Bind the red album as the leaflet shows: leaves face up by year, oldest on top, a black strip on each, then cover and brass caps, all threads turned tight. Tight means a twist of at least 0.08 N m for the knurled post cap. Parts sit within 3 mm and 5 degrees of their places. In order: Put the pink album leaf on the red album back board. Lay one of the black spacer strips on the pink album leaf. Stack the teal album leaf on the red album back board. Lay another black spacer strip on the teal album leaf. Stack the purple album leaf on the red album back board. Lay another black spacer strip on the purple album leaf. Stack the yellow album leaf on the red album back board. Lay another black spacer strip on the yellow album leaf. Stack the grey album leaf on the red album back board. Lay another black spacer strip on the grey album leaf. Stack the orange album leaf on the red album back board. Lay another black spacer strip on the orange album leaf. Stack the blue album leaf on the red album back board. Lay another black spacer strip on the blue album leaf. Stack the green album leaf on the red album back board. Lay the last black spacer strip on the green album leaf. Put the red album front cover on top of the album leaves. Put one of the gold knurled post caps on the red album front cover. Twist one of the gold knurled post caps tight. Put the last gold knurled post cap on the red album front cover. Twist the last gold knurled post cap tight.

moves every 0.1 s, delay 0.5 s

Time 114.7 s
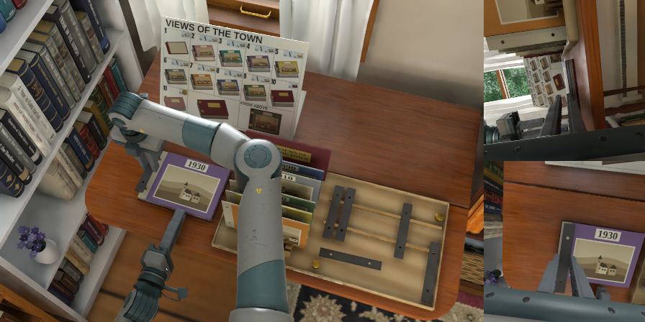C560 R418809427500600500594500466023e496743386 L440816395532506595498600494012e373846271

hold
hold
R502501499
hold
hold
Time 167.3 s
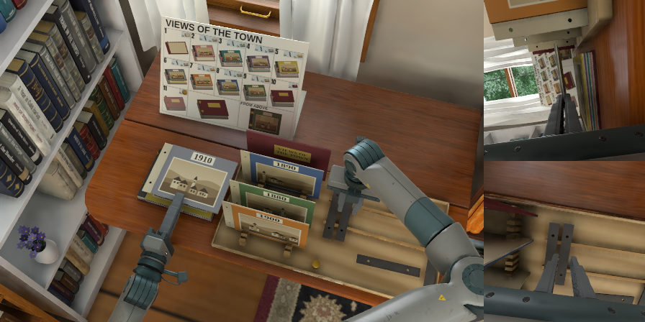C560 R551814393500600500595500469026e594743318 L441808404533500595500600500004e378844277

R501515500
R501512500
R501508499
hold
hold
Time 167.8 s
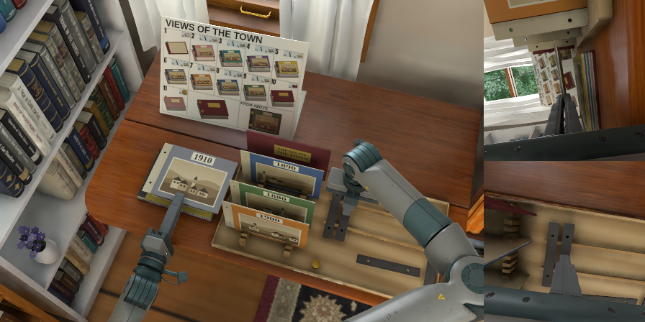C560 R550817393500600500595500468000e594743318 L441808404533500595500600500004e378844277

R502503499
R503503499
R505503498
R507503498
R507503498
R506503498
hold
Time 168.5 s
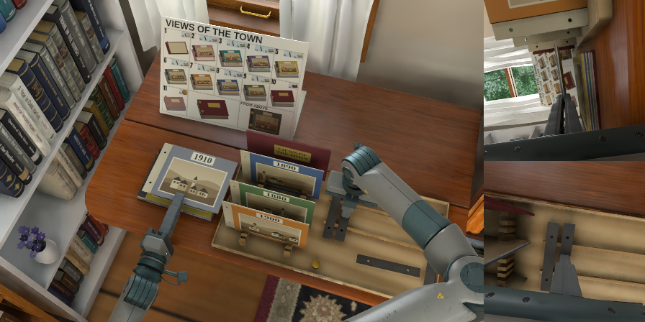C560 R550820393500600501595500468000e594743318 L441808404533500595500600501004e378844277

hold
R502500499
R502497499500500500527
R501494500
R501493500
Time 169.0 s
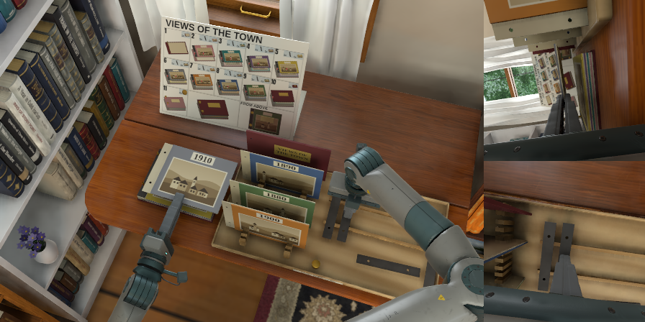C560 R552820392500600501595500468000e594743317 L441808404533500595500600500004e378844277

hold
R501499500
hold
hold
hold
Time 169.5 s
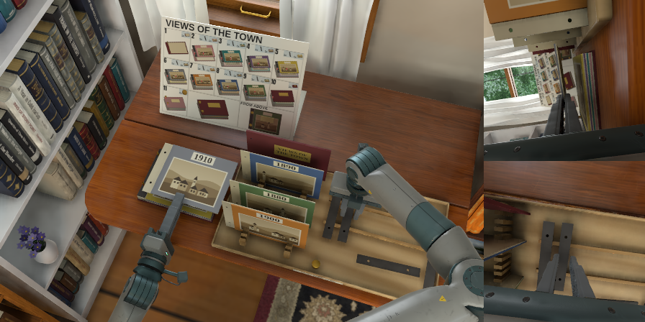C560 R553819392500600501595500468027e594743317 L441808404533500595500600500004e378844277

R500503500
R499505500499499501500
R499508500
R499510501
R499509501
R500507500500499500500
R500505500
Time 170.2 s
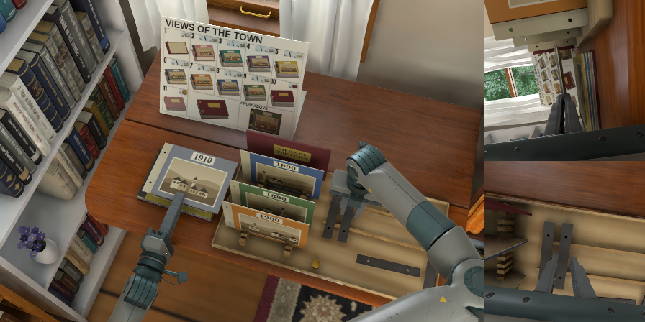C560 R552818392500600501595500468027e594743317 L441808404533500595500600500004e378844277

hold
hold
hold
R501501499500500500473
hold
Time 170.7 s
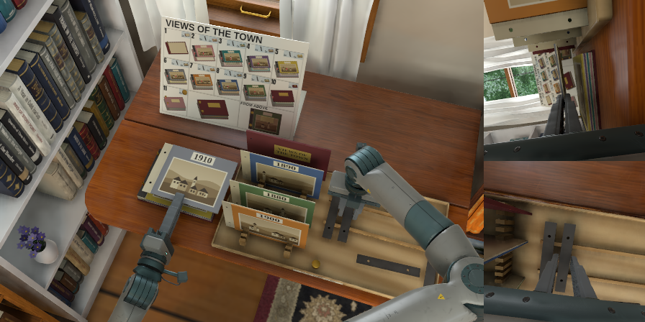C560 R552821393500600500595500469027e594743318 L441808404533500595500600500004e378844277

hold
R501502500
hold
hold
hold
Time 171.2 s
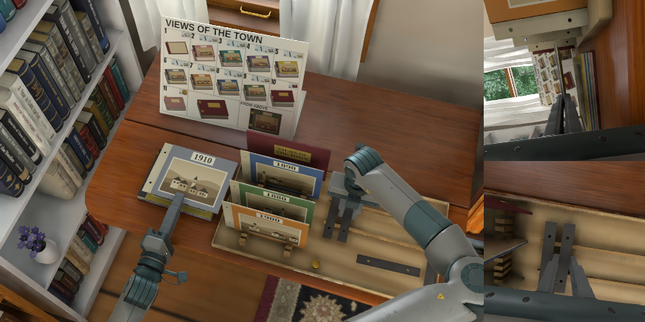C560 R552821392500600500595500469023e594743318 L441808404533500595500600500004e378844277

R501500500
R501497500
R500490500
R499482500
R498471500
R496460500
R494450500
R492441501
R491437501499501500500
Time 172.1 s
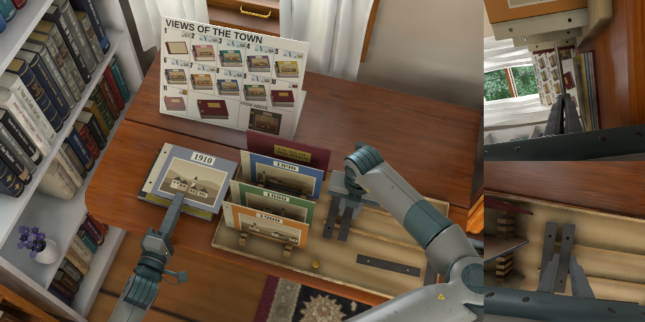C560 R551818393500600500595500469023e594743318 L441808404533500595500600500004e378844277

R488436501
R482443502e484494533 Le490500499
R473451504
R463462506
R452471507500500500500
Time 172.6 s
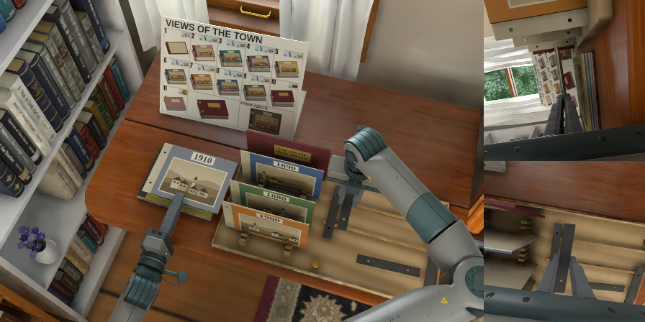C560 R549799393500600501595500469023e594742318 L441808404533500595500600501004e378844277

R443484508
R437493509
R432499510
R430501510e453492555
R430502510500501501500e451486552
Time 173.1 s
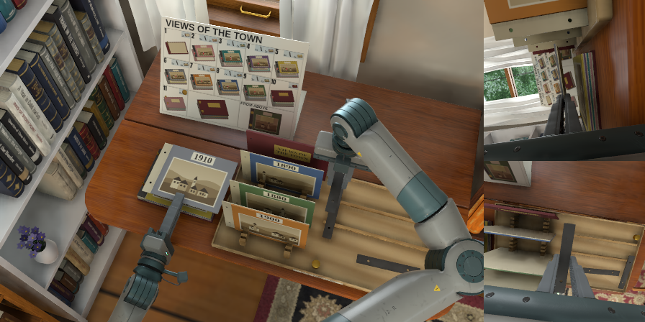C560 R536776395500600500595500469023e588739331 L441808404533500595500600501004e378844277

R430501510e447481550
R430501510e444475547
R430501510e441477545
R431503510
R432506510
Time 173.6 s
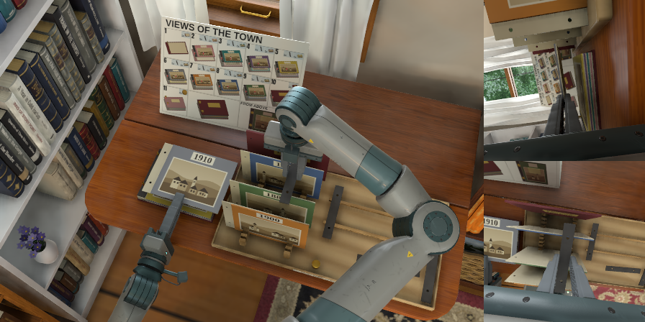C560 R510774400501600500595499468023e577738347 L441808404533500595500600500004e378844277

R433512510
R435518509
R437525509
R439530509
R440535509501501501500
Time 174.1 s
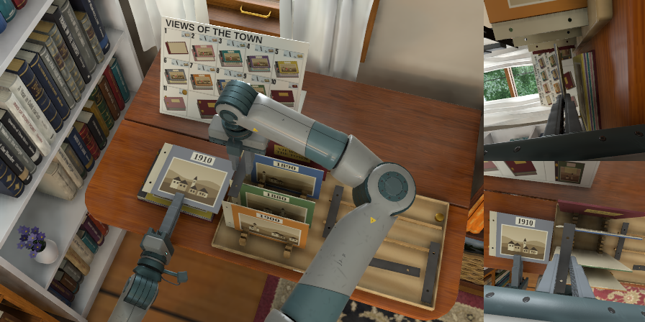C560 R480774405500600500595500468023e558731364 L441808404533500595500600501004e378844277

R441538508
R444538508
R449536507e438510514
R456532506
R465525505
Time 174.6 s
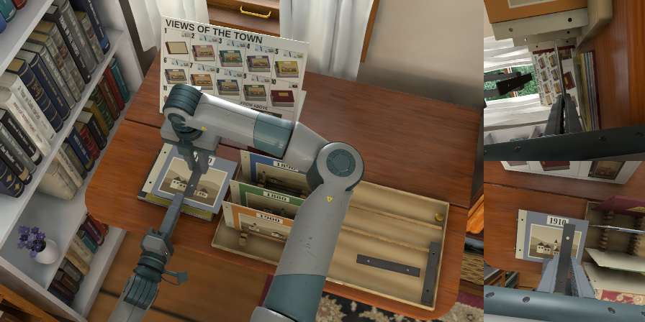C560 R450784410500600499594499467023e531734379 L441808404533500595500600500004e378844277

R475518504
R484512502
R492507501
hold
hold
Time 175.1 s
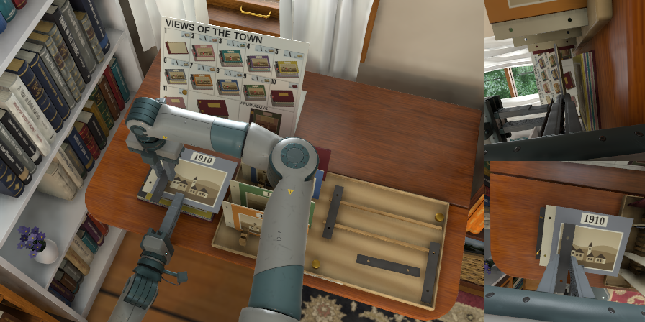C560 R429799414500600500594500467023e512739384 L441808404533500595500600501004e378844277

hold
hold
R502501499
L500501499
L499501500
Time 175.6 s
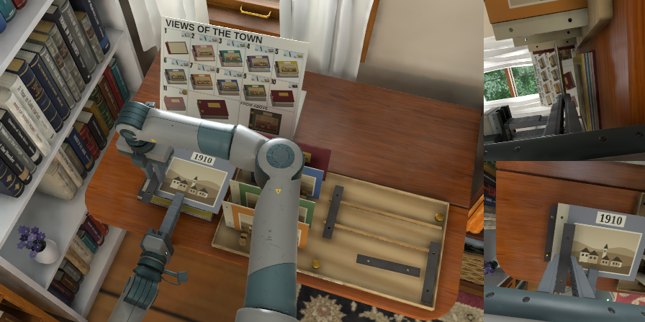C560 R424801415500600500594500467023e508740385 L441808404533500595500600501004e378844277

L496501501
L492501502
L490502503
L488502503
L490503502
L492504502
L496504501
L498506501
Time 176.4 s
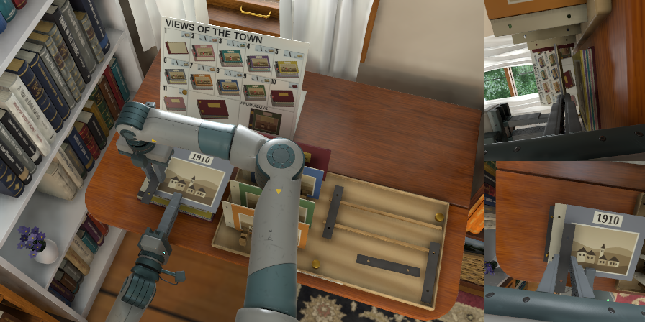C560 R424802415500600500594500467023e508741385 L439808405533500595500600500004e376844278

L500507500
L500507499
L501506499
hold
L501503500
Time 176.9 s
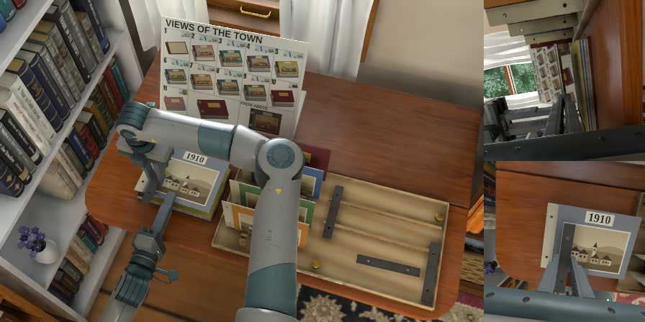C560 R424802415500600500594500467023e508741385 L435809406533499594500600501004e373844278

hold
hold
hold
L501503499498500501500
L502505499496500501500
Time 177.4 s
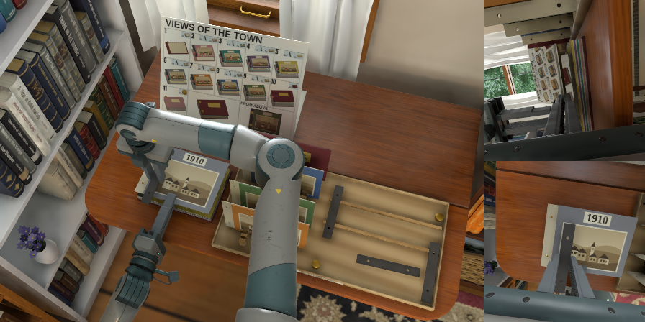C560 R424802415500600500594500467023e508741385 L435811406533499595500600501004e373844277

L502507499495500501500
L501506500494500501510
L501503500496500501508
L501502500498500501500
hold
L502501499
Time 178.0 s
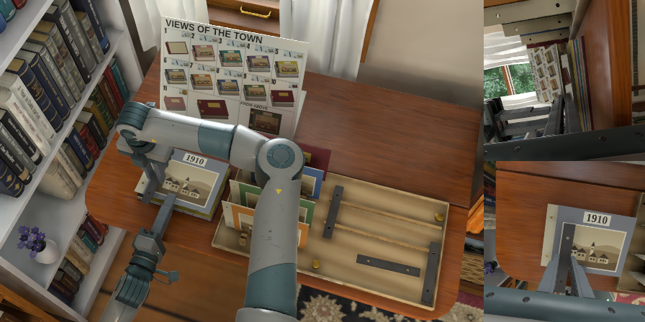C560 R424802415500600500594500467023e508741385 L435812406533501595499600499004e372844277

L503501498
L504501496
L506501491
L507501487e498502486
L509501483e500503483
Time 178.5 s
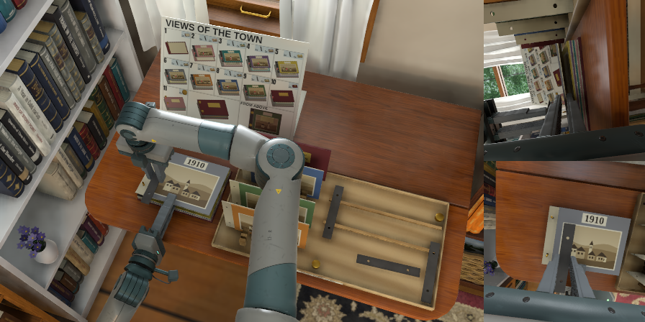C560 R424802415500600500594500467023e508741385 L435813406533507594498600493013e371843279

L510500482e500504482
L511501482e498504484
L510501484
L508501487
L506501491
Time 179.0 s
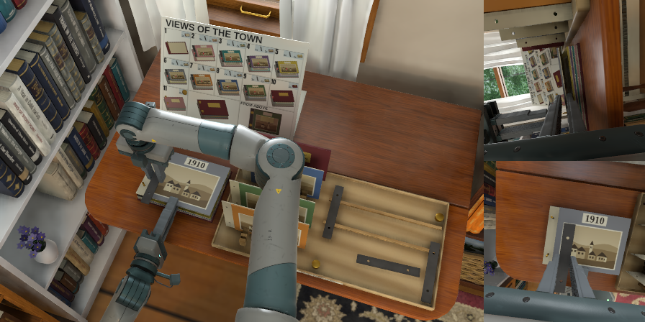C560 R424802415500600500594500467023e508740385 L436814403533507594498600493013e372844277

L504501495
hold
hold
hold
R500502502
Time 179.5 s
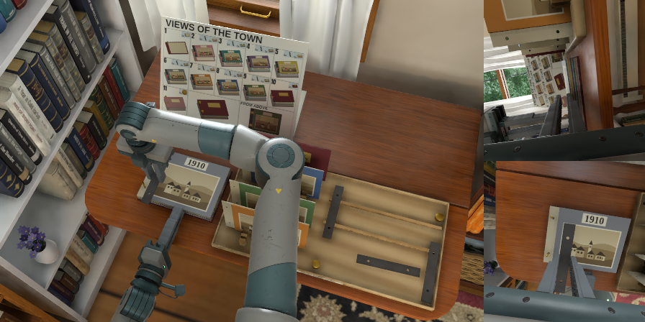C560 R424802415500600500594500467023e508740385 L440813396532507594498600494012e376846271

R498503505
R495506510
R492509515
R489511520
R488512523501501500500
R488513522
R490513519 L501501499
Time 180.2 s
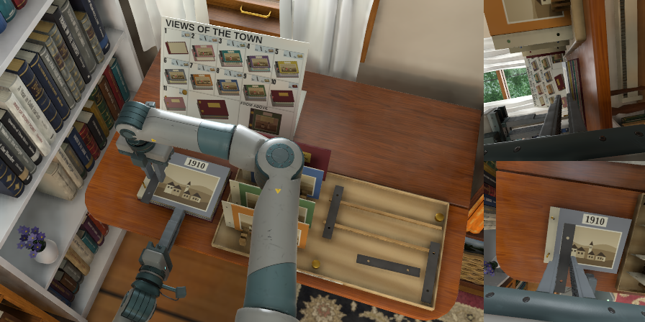C560 R424802416500600500594500467023e508740385 L440813395533507594498600494012e376846270

R493512514
R496510509501500500500
R499508505
R500507502
R501507500
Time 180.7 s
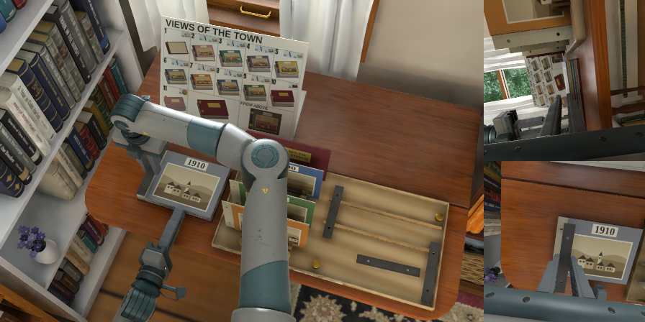C560 R419806424500600500594500466023e500742386 L440813395532507594498600494012e376846270

R501507499
R501506499
R501504499
R501503499
hold
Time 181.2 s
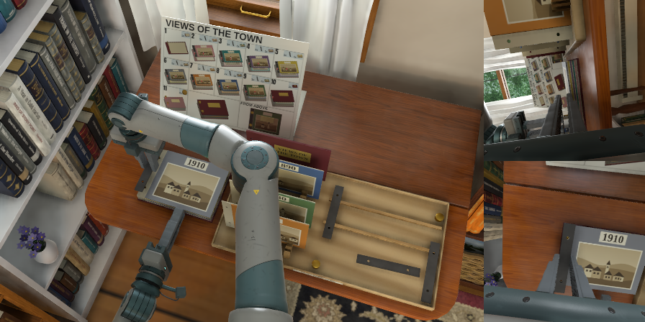C560 R417810428500600501594500466023e495745386 L440813395533507594498600494012e376846270

hold
hold
R502503499
R502505499
R502509499
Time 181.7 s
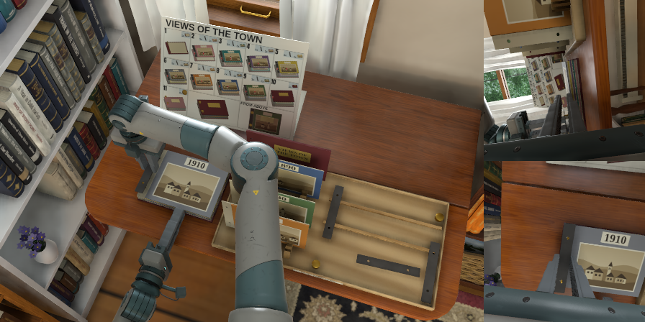C560 R417812428500600501594500466023e495745386 L440813395533507594498600494012e376846270

R502514499499500500500
R501514500
R501509500500500500510
R501504499500500500506
hold
hold
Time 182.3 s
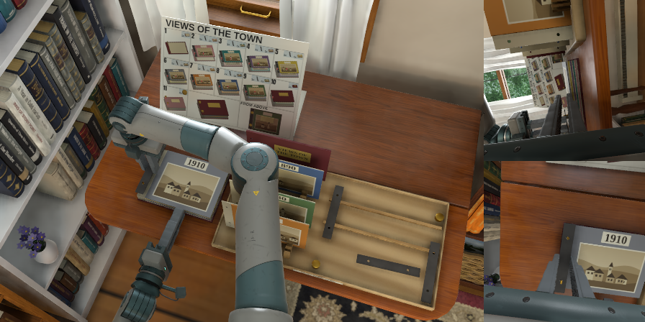C560 R417814428500600501594500466023e495746386 L440813395533507594498600494012e376846270

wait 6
R501498499
R502494499
R504488497501498501500
R507482494502496501500
R512476489503492502500
R517471485503489502500
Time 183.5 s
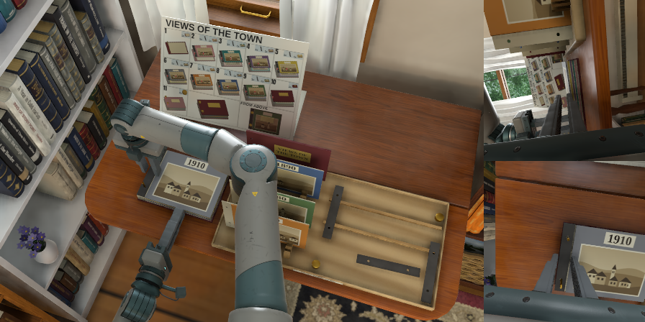C560 R417817428501600500594499466029e495748386 L440813395533507594498600494012e376846270

R523467480504485502500
R528465475506482503500
R532465471507479504500
R534465469507478504490
R535465469506477504500
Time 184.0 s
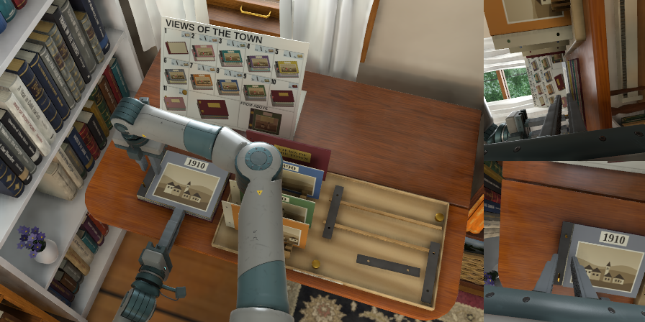C560 R419810426499600503596502472029e502744386 L440813395533507594498600494012e376846270

R534466468506476503500
R534466468507476503500
R535466467507476504500
R537469468507476504500
R538472470506476504500
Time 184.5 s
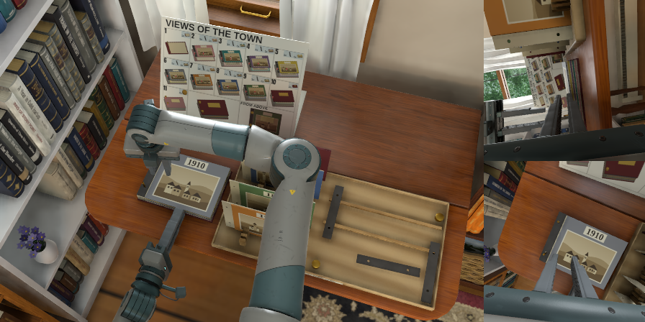C560 R429796416493599511600507496021e519738383 L440813395533507594498600494012e376846270

R541478472506476503500
R544484474506477504500
R548490477507477504500
R552496479507476504500
R554500481507476504500
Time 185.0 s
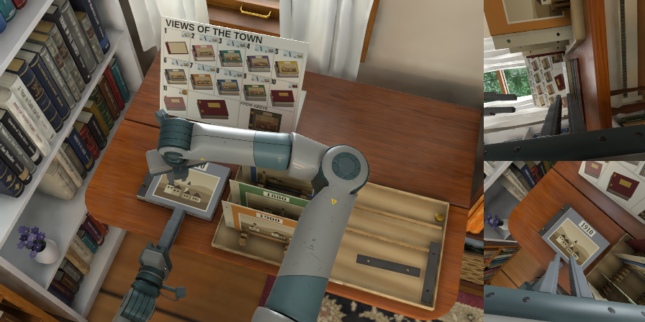C560 R445780401482597519593510535019e545733373 L440813395533507594498600494012e376846270

R555502482507476504500
R556503482507477504500
R555504482507477504500
R553504482507478503500
R549504483506479503500
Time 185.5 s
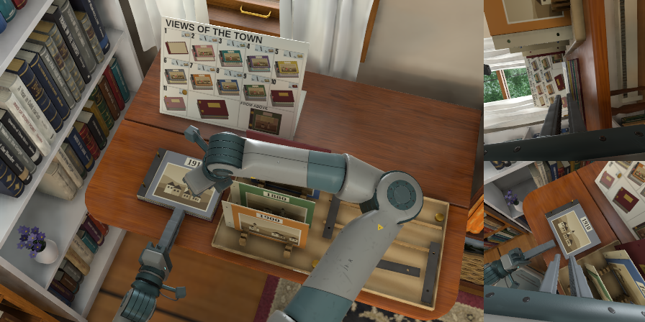C560 R461774391471593521577509563019e565736359 L440813395533507594498600494012e376846270

R543503485505482503500
R535503489504485503500
R526502492503489502500
R517502494502492501500
R510502497
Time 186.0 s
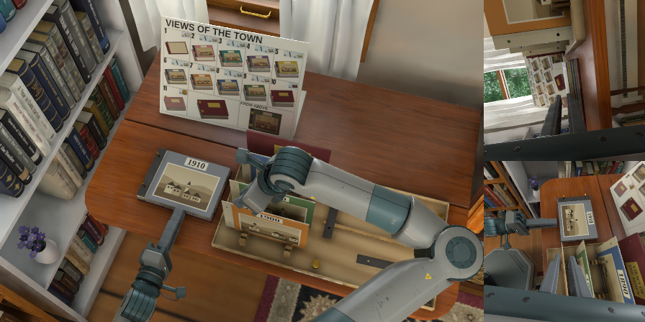C560 R486775382459589519549504587019e590740326 L440813395533507594498600494012e376846270

R505502498
hold
hold
hold
hold
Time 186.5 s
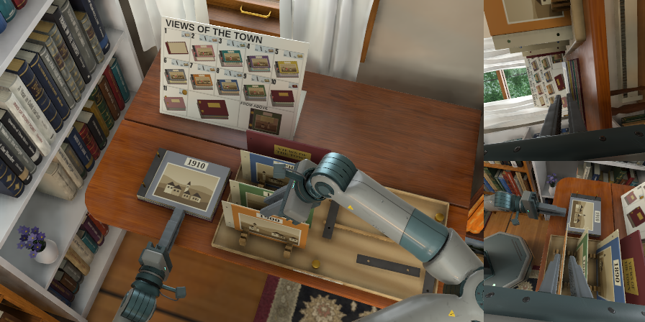C560 R497775378453587516533500594019e595740314 L440813395533507594498600494012e376846270

hold
R502502500
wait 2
R501506500
R501511500
R502519499
R502526499
R502531499
R502531500
R502525499
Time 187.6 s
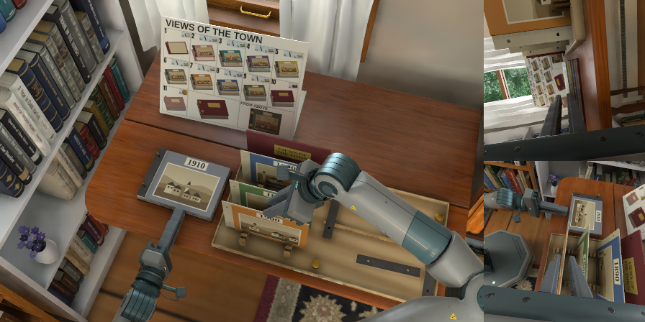C560 R498776378453587516531500595019e596740313 L440813395533507594498600494012e376846270

R502518499
R501510499
hold
hold
hold
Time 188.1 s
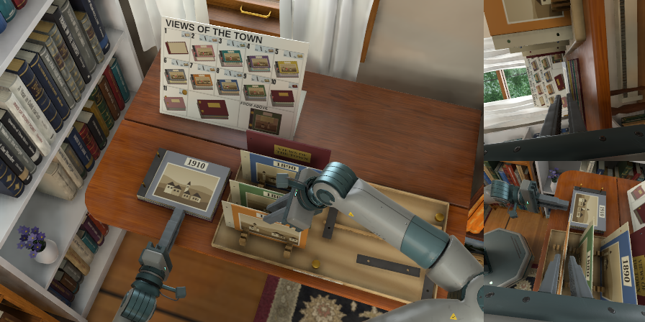C560 R498786378453587515531500595019e596740311 L440813395533507594498600494012e376846270

R502502500500500500481
hold
hold
hold
hold
hold
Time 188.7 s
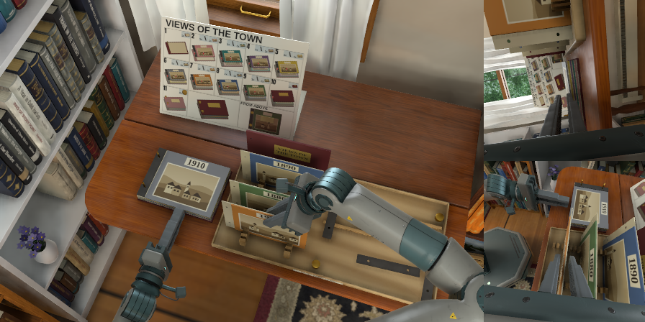C560 R498790378453587516531500595019e597740310 L440813395533507594498600494012e376846270

R501498499
R501494499
R501484499
R501474500
R502460500
R502449500
R502439499
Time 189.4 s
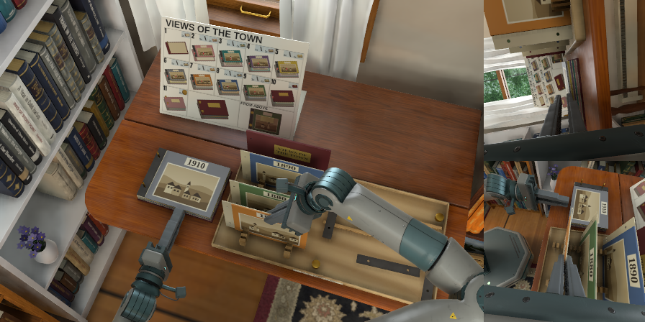C560 R498790378453587516531500595004e597740310 L440813395533507594498600494012e376846270

R502434499
R501433500
R502437500498500502500e479489542
R503446502496501504500e480487538
R505458503493503505500
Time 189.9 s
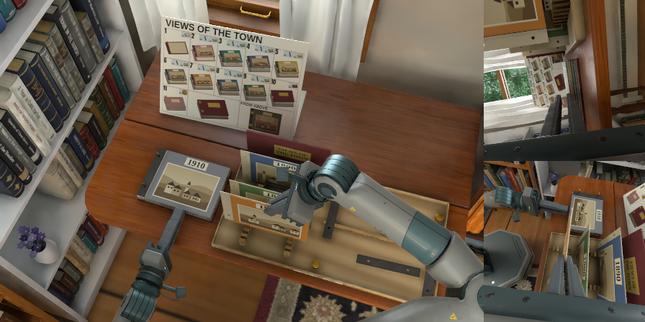C560 R498775378453587516531500595004e596740312 L440813395533507594498600494012e376846270

R507473505489504508500
R509486507485505510500 L501500500500500500512
R510496509483506512500 L501498499
R510501510481506513500 L501495498
R511504510481507513500 L500487497501500500500
